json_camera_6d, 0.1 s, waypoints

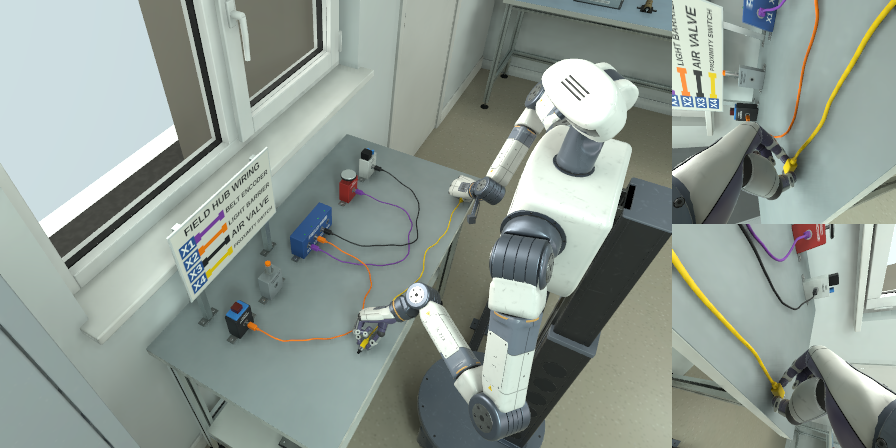R 450 -94 1733, 33 18 93, -84 -38 38, 6, tips 15 32 124, 15 61 125, 7 44 74, -10 40 66, -21 39 59. L 77 326 1332, -33 92 22, 84 39 -37, 5, tips 15 -32 125, 16 -60 125, 6 -44 74, -10 -40 66, -21 -39 59. Base. Camera 1201, 0 -69 -72
{"right": {"position": [0.450, -0.094, 1.733], "rotation": [-0.424, 0.905, -0.029, -0.843, -0.383, 0.378], "gripper": 0.006, "thumb": [0.015, 0.032, 0.124], "index": [0.015, 0.061, 0.125], "middle": [0.007, 0.044, 0.074], "ring": [-0.010, 0.040, 0.066], "little": [-0.021, 0.039, 0.059]}, "left": {"position": [0.077, 0.326, 1.332], "rotation": [0.431, -0.067, 0.900, 0.842, 0.389, -0.374], "gripper": 0.005, "thumb": [0.015, -0.032, 0.125], "index": [0.016, -0.060, 0.125], "middle": [0.006, -0.044, 0.074], "ring": [-0.010, -0.040, 0.066], "little": [-0.021, -0.039, 0.059]}, "base": [0.000, 0.000, 0.000]}

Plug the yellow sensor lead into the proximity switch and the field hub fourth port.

{"right": {"position": [0.450, -0.094, 1.733], "rotation": [-0.425, 0.905, -0.030, -0.843, -0.383, 0.378], "gripper": 0.007, "thumb": [0.015, 0.029, 0.124], "index": [0.016, 0.056, 0.125], "middle": [0.007, 0.044, 0.075], "ring": [-0.010, 0.040, 0.066], "little": [-0.021, 0.039, 0.059]}, "left": {"position": [0.078, 0.325, 1.331], "rotation": [0.431, -0.067, 0.900, 0.842, 0.389, -0.374], "gripper": 0.000, "thumb": [0.016, -0.038, 0.123], "index": [0.016, -0.054, 0.124], "middle": [0.006, -0.044, 0.074], "ring": [-0.010, -0.040, 0.065], "little": [-0.021, -0.040, 0.058]}, "base": [0.000, 0.000, 0.000]}
